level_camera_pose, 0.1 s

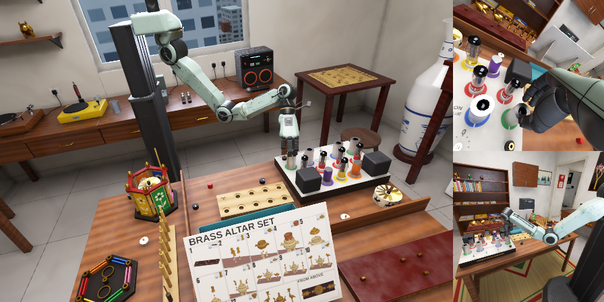R 232 660 926, 1 100 2, -15 2 -99, 30, tips 19 32 149, 31 81 150, 8 81 150, -13 48 80. Base. Camera 818, -6 56 82, 99 10 0
R558665482501600502485502401030t500500500i500500500m500500500r500500500 B500500500

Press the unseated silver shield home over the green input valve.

R558665482501600502485502401017t501507498i499495499m500496499r500500499
